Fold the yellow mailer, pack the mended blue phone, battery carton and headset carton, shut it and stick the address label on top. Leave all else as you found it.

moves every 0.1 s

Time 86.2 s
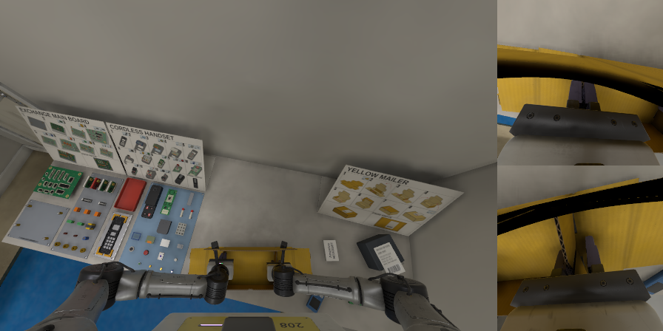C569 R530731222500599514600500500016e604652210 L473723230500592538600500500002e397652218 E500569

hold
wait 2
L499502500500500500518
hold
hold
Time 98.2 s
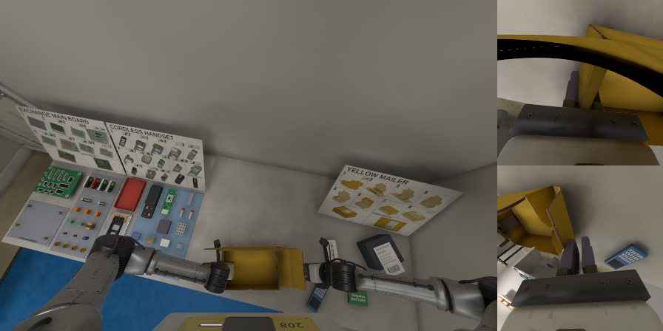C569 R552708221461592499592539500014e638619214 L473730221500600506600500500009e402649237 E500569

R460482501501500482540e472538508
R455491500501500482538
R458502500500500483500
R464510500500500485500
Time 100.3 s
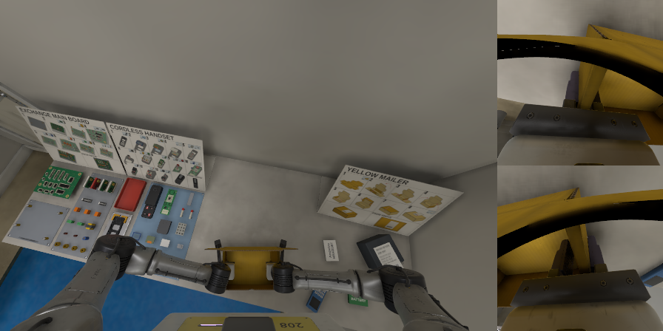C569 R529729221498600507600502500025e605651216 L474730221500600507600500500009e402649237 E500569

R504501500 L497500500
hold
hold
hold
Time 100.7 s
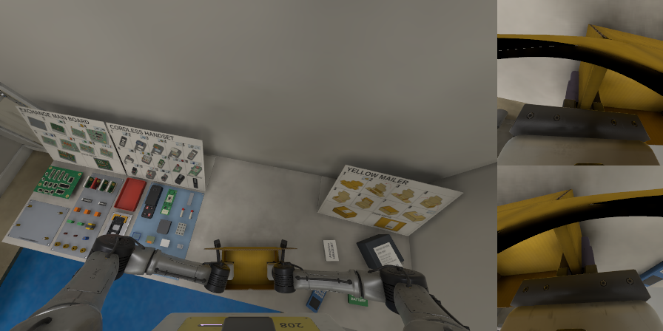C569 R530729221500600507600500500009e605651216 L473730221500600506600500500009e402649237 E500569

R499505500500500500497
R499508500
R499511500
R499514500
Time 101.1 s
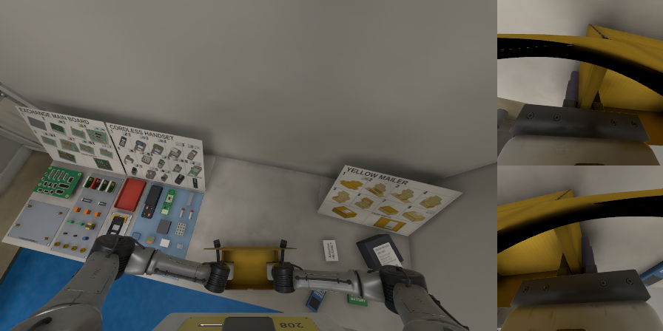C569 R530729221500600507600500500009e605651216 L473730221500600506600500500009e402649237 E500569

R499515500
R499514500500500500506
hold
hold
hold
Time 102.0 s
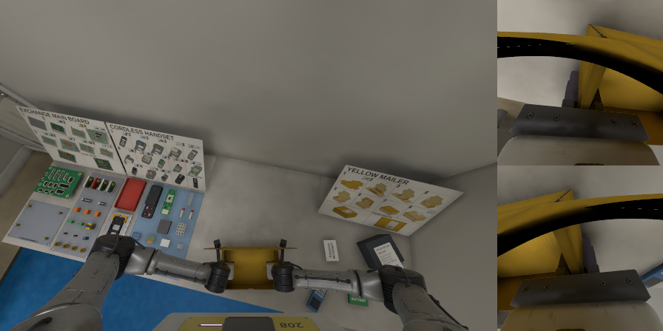C569 R529730222500600507600500500017e604651216 L473730221500600506600500500015e402649237 E500569

R500500501 L500500500
hold
hold
R500497500 L500497500500500500505
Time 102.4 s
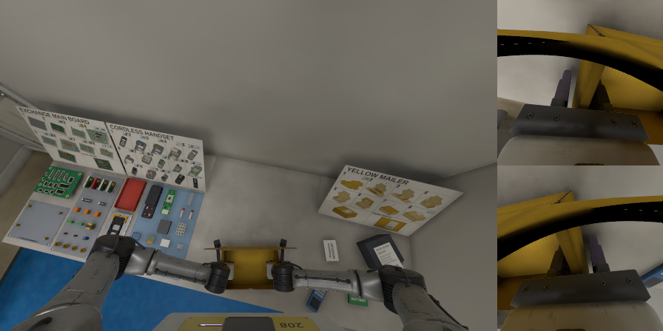C569 R529730222500600507600500500030e604651216 L473730221500600507600500500034e402649237 E500569

R500480500e507496504 L500479501e494494507
R501462500500500500540e513492505 L500461502501502500500e489490511
R506453501500501500540e518489504 L498459502501509499500e489488513
R511456498500502500540e520487500 L497469499501515499500e491489513
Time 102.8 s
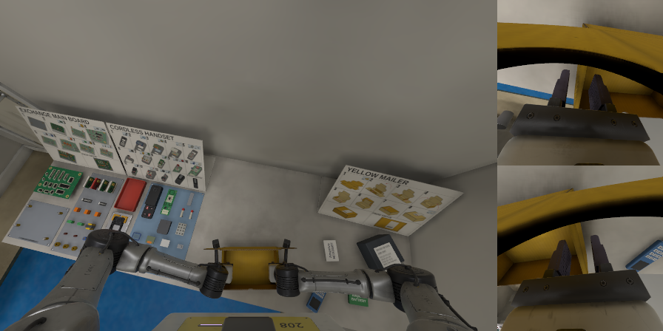C569 R531715222500600507600500499040e609648217 L473716221501600508600499492035e398646240 E500569

R519470487499508500538 L496476498501519499500e493489514
R524485476498514500500 L495479498502520498500e493488514
R528495465498516500500 L493481499502520498500
R528497459499515501500 L491483499502520498500
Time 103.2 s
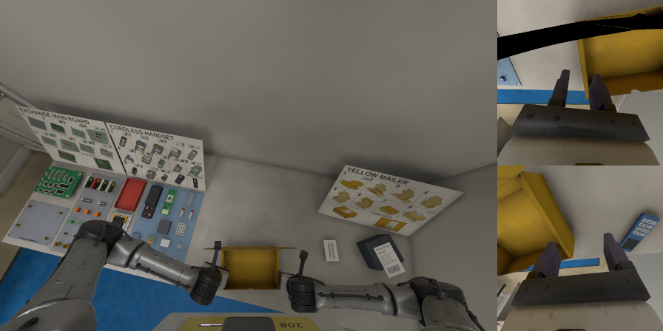C569 R541708211501600505598500481074e618642210 L471707221506599509594498465035e395641246 E500569

R530499457499515501500 L488485500502520499500
R530500458498516501500e522478473 L485487501501520499500
R530503458498517500500e520477477 L481488503501520498500e478481503
R530507459498517500500 L479489504502519498500e473480496
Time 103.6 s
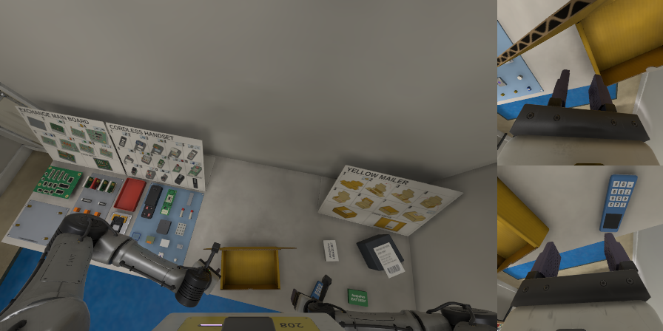C569 R553709194501600503591501459074e627633198 L464702222511599509580496440035e388634249 E500569

R530511458498518500500 L476490503502519498500e470479490
R529512463498517501500 L478491504502520498500e469479486
R518507477499510501500 L479492506502520499500e471478486
R507503491 L481492506502519499500e475479487
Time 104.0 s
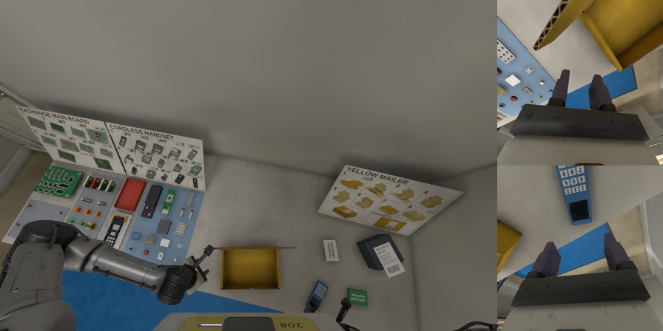C569 R562713181500600501582501443074e632626191 L455698223516598508560497420035e376625245 E500569

L483493508502519498500e478479491
L485493509501520498500e482478497
L487494512501520498500e485479498
L489494516502520498500e487479500
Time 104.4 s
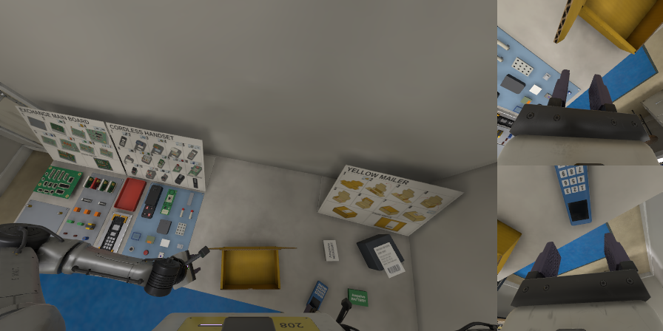C569 R562713181500600500582501443074e633625191 L449695228521598505535497406035e368616242 E500569

L490494519502520499500e489480502
L491494521502519499500e491481502
L492496522502518498500e493482504
L493497520501517498500e495485505
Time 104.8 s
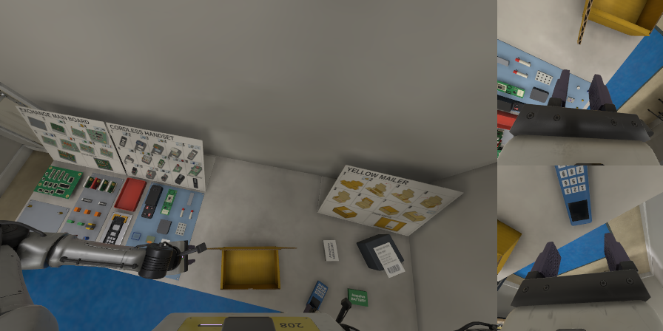C569 R562713181500600500582501443074e633626191 L446693236524597502508500400035e364609243 E500569

L495498515501512499500e496491502
L498499508501506500500e497497498
hold
L500500500500500500500
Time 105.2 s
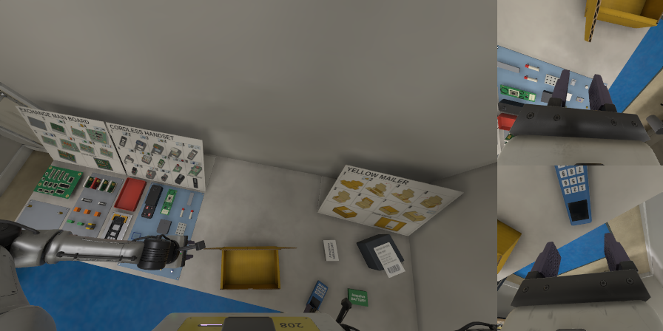C569 R562713181500600500582500443074e633626191 L445693239524597500500500400035e363606243 E500569

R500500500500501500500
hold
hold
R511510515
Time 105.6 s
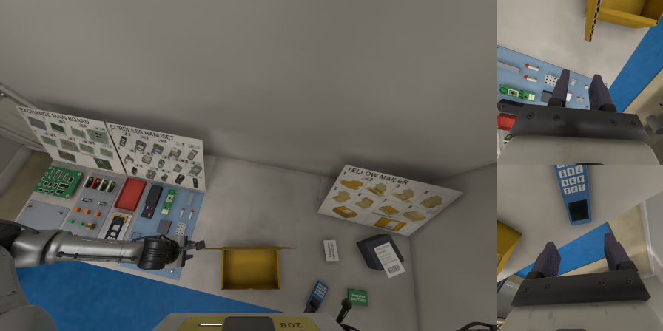C569 R562713181500600500582501442074e633626191 L445693239524597500500500400035e363606243 E500569

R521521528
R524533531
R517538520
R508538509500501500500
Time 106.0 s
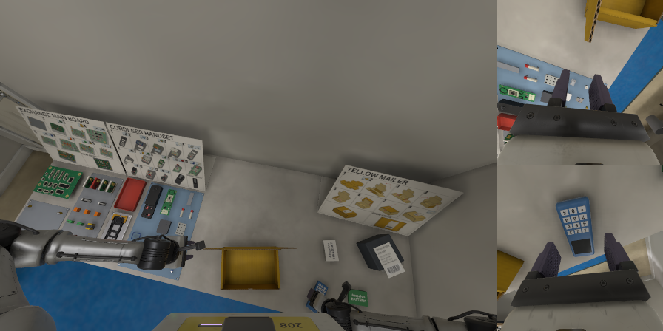C569 R571727192500600500582500442074e633626196 L445693239524597500500500400035e363606243 E500569

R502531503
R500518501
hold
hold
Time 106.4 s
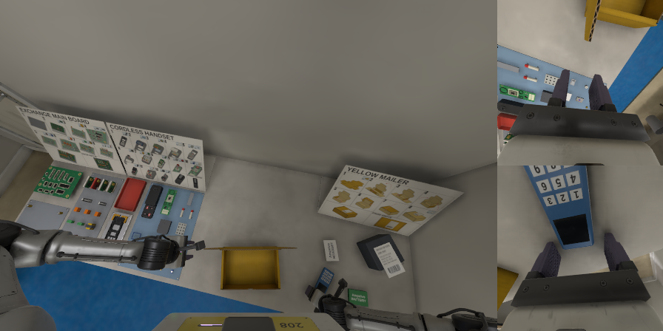C569 R571733192500600501581500442074e630630195 L445693239524597500500500400035e363606243 E500569

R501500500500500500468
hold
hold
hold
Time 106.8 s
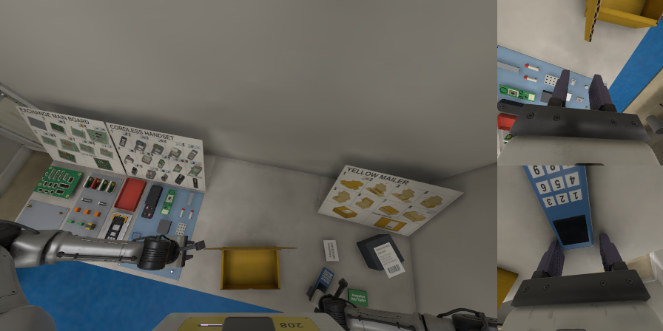C569 R571733192500600500581501442056e630630195 L445693239524597500500500400035e363606243 E500569

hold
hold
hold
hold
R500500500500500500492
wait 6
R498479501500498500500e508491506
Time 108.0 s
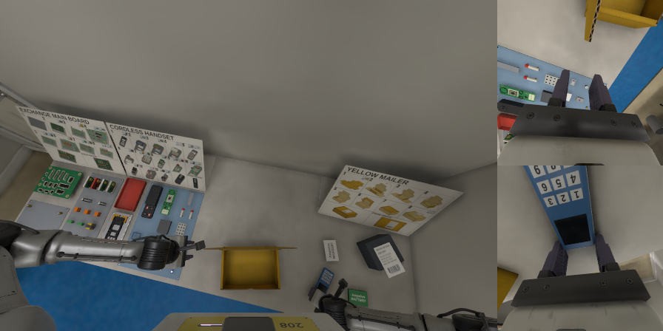C569 R571733192500600501581501442047e630630195 L445693239524597500500500400035e363606243 E500569

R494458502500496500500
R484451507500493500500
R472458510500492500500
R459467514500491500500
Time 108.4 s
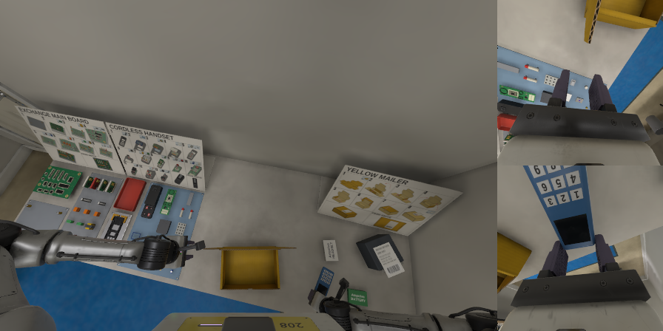C569 R565716194500600500586501449047e633626198 L445693239524597500500500400035e363606243 E500569

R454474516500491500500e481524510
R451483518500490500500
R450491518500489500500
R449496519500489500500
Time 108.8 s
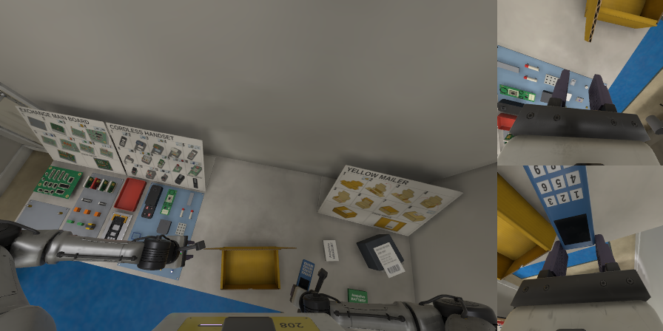C569 R545708201500600500592500461047e624637202 L445693239524597500500500400035e363606243 E500569

R448499519500489500500e458536517
R449500519500489500500e455533520
R449500519500489500500e453530521
R448500518500489500500e452526520
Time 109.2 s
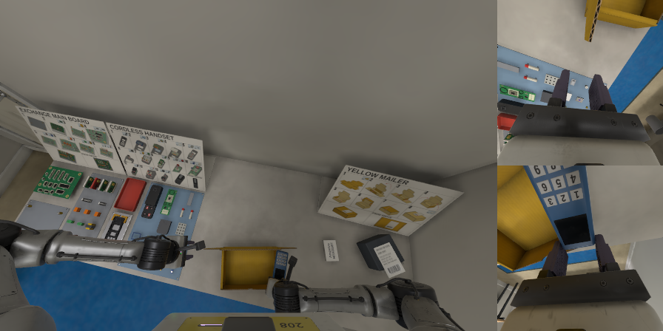C569 R524708209500600500597500476047e606651209 L445693239524597500500500400035e363606243 E500569

R449501519501489500500e451522520
R449501519501489500500e450519520
R450501519500490500500e450515520
R451501518500491500500e452511519
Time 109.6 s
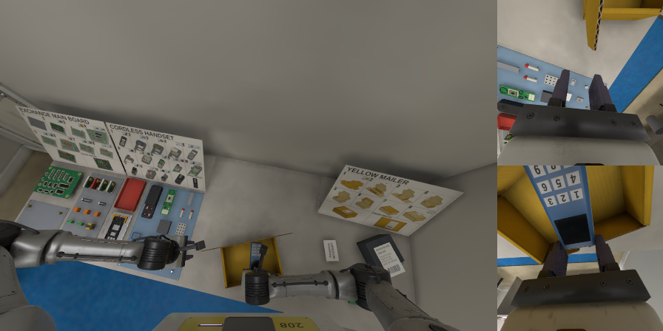C569 R503709217500600500600500492047e585659218 L445693239524597500500500400035e363606243 E500569

R456501517500492500500e457507517
R470501511500495500500
R485500505500497501500
hold
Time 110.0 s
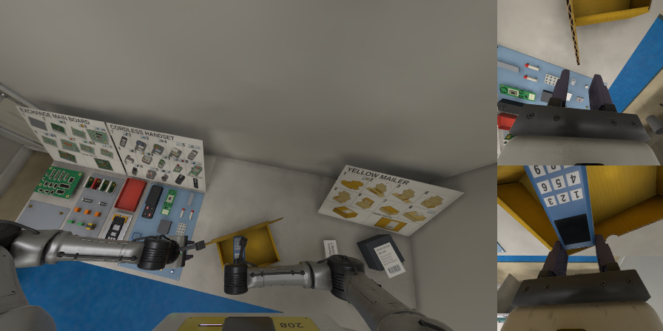C569 R490709221500600500600500500047e572661222 L444693239524597500500500400035e363606243 E500569

hold
R500500501
hold
hold
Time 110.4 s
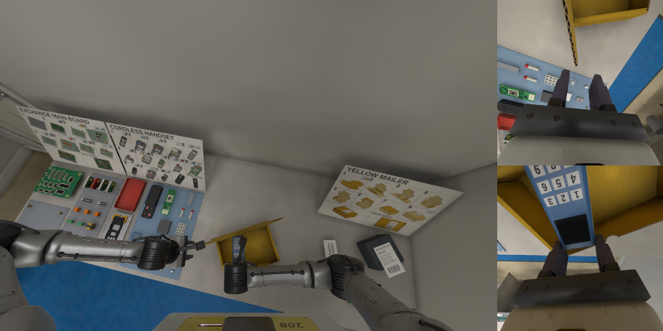C569 R490709222499600500600501500047e572661223 L445693239524597500500500400035e363606243 E500569

hold
R498501512500494500500
R495502524501487500500
R493504530501483500500
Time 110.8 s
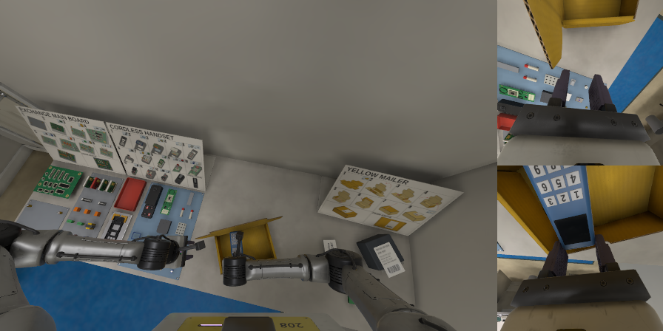C569 R489710228499600500599500512047e571660227 L445693239524597500500500400035e363606243 E500569

R494507524500483500500
R497516514500486500500
R499526507500490500500e495498510
R500536502e493500502
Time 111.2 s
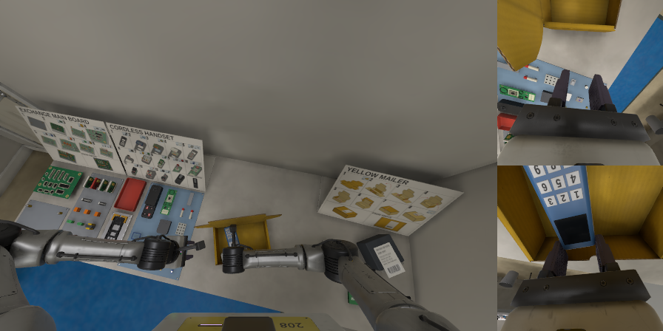C569 R488718233500600500595500530047e569659234 L445693239524597500500500400035e363606243 E500569

R500541501e492502496 L500500500
R500536500
R500528500501499500515
R500514500
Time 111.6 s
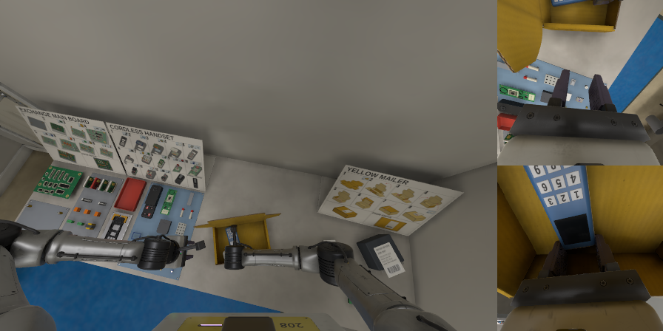C569 R487731233499600500595501530047e565660232 L445693239524597500500500400035e363606243 E500569

R500506499
hold
hold
R502505498
R502501498
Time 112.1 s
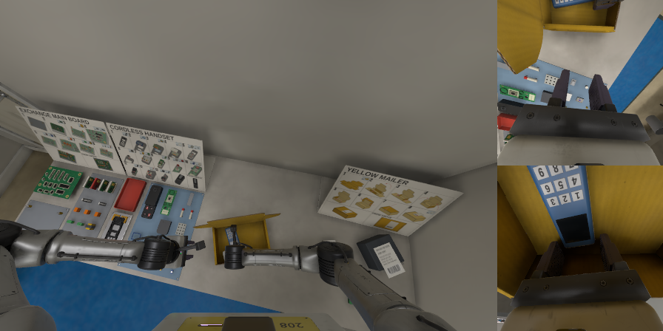C569 R487731234499600499595501530062e565660232 L445693239524597500500500400035e363606243 E500569

R502482498501500499500
R502460498e510497507
R505447502e514495511
R513449505500500499516e518493512
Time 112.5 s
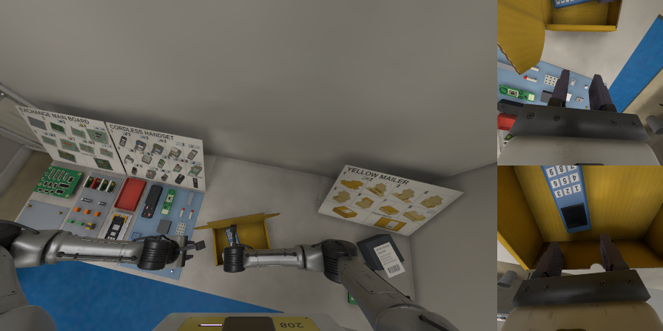C569 R488718233499600500595501530062e569659234 L445693239524597500500500400035e363606243 E500569

R530465506500497499500e532491511
R547483508500493499500e546486510
R557495507500492500500e554483507
R558498505500492500500
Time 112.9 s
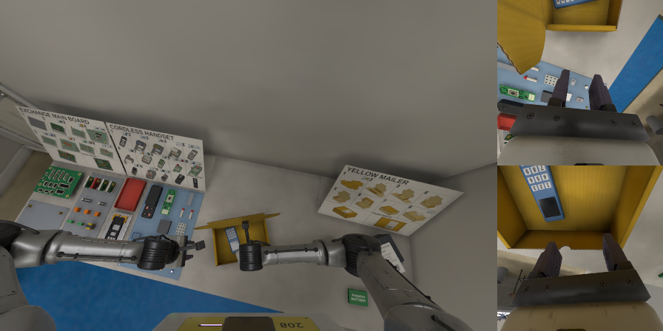C569 R504708236500600500593500537074e586654238 L445693239524597500500500400035e363606243 E500569

R557499504500493500500
R557499504500493499500
R557499505500493499500e550470498
R556500506500493500500e548467498
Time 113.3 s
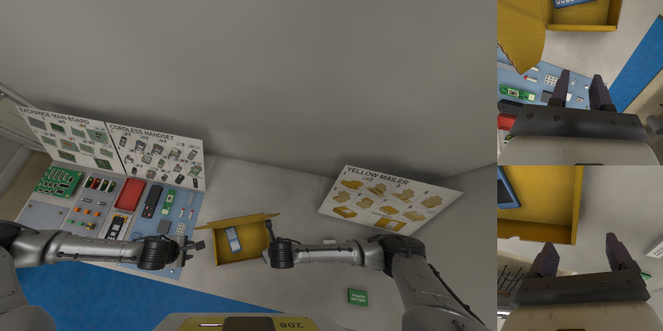C569 R528708238500600500588500547078e607643237 L445693239524597500500500400035e363606243 E500569

R555500510500493500500e545465497
R555500515500492500500e542465497
R552500522500492500500e536464500
R548500530500493500500
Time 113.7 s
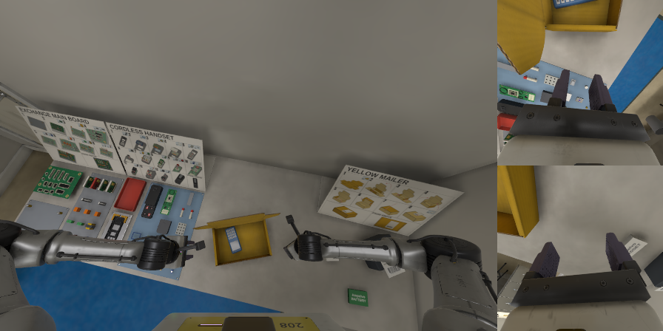C569 R550708244500600500583500556078e625629236 L445693239524597500500500400035e363606243 E500569

R543500537500494500500
R538500541500494500500
R527500547500492499500
R514500551500491499500
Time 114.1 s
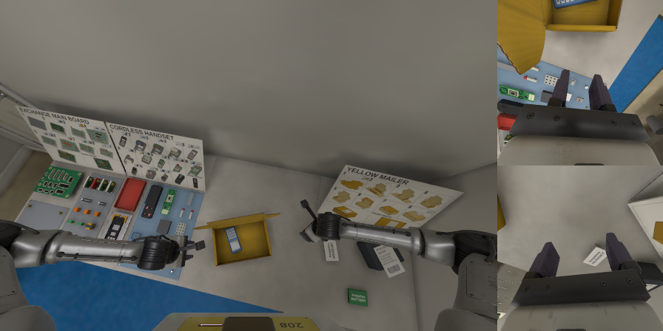C569 R566708260500600500577500564078e631618239 L445693239524597500500500400035e363606243 E500569

R497500554500492500500
R487500554500493500500e481501532
R483500553500493500500
R485499548500491500500
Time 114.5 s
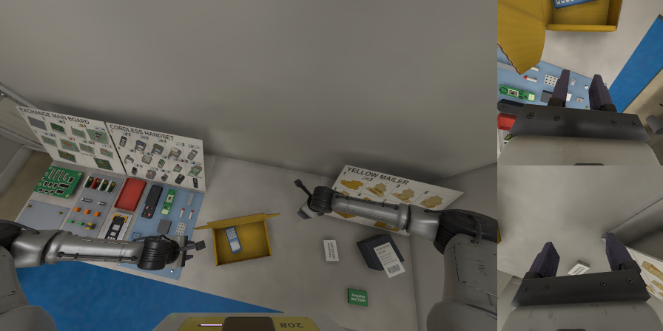C569 R563708282500600500569500572078e624618251 L445693239524597500500500400035e363606243 E500569

R497500526500487500500
R511501500500483500500
R526503475500482500500
R534503463501484500500
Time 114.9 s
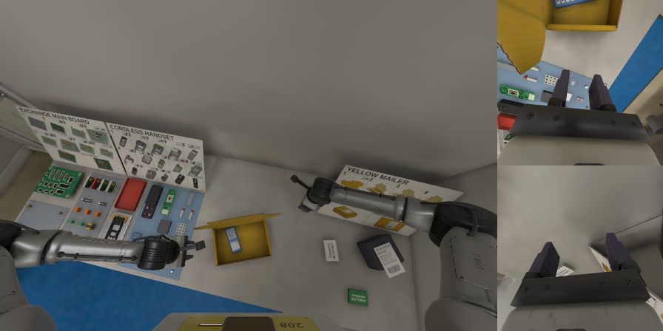C569 R565708286500600500552500585078e625616253 L445693239524597500500500400035e363606243 E500569

R537504457501487500500
R536503455500490500500
R534503454500492500500
R533502454500493500500e522482471
